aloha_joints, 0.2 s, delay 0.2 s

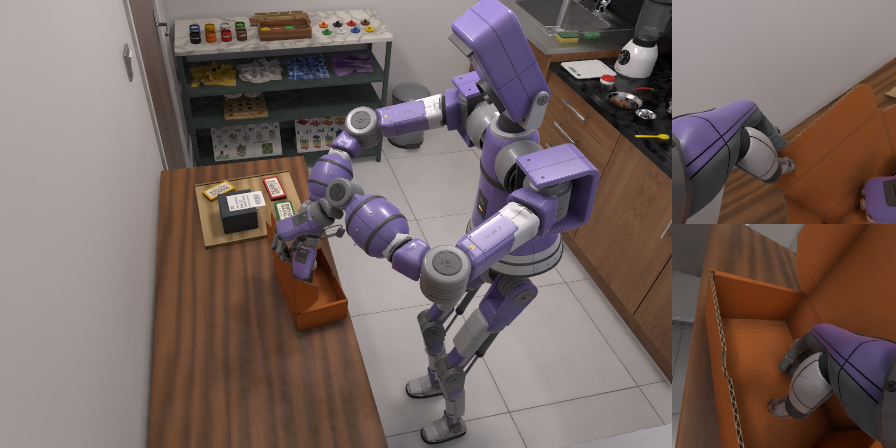R joints 86 21 -114 68 93 -24 -8, 521 -20 858, -4 -5 -100, 57 82 -6, 40, tips 15 19 125, 21 75 125, 4 74 125, -13 75 121. L joints 89 31 -79 97 38 -76 67, 577 64 1100, 17 0 -99, -98 2 -17, 0, tips 16 -40 123, 22 -52 126, 5 -51 123, -13 -48 121. Torso joints 526. Base. Camera 668 978 2030, -17 -72 -67, -98 20 2
[1.552, 0.542, -1.376, 1.700, 0.666, -1.319, 1.164, 0.00, 0.016, -0.040, 0.123, 0.022, -0.052, 0.126, 0.005, -0.051, 0.123, -0.013, -0.048, 0.121, 1.505, 0.358, -1.994, 1.187, 1.624, -0.427, -0.143, 0.42, 0.015, 0.019, 0.125, 0.021, 0.075, 0.125, 0.004, 0.074, 0.125, -0.013, 0.075, 0.121, 0.526, 0.000, 0.000, 0.000]

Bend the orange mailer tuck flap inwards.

[1.498, 0.598, -1.434, 1.859, 0.383, -1.300, 1.337, 0.00, 0.020, -0.074, 0.104, 0.018, -0.027, 0.113, 0.005, -0.043, 0.119, -0.012, -0.043, 0.119, 1.492, 0.348, -2.001, 1.165, 1.630, -0.444, -0.155, 0.40, 0.015, 0.019, 0.125, 0.021, 0.071, 0.126, 0.004, 0.075, 0.126, -0.013, 0.075, 0.121, 0.526, 0.000, 0.000, 0.000]
